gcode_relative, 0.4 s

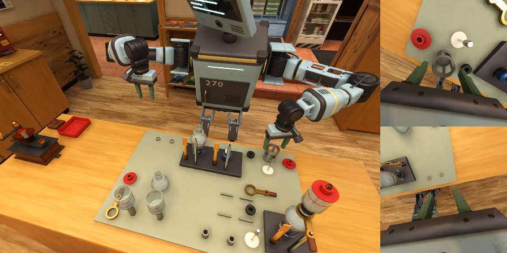R 373 -326 290, 1 0 -100, 0 -100 0, 47. L 373 275 103, 0 0 -100, 31 -95 0, 75. Base. Camera 1006 38 750, -71 -18 -68, -24 97 -1

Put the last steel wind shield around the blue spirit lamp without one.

T2 G91 G1 X-0.1 Y0.0 Z-19.0 A-0.3 B-0.2 C0.0 S74.9
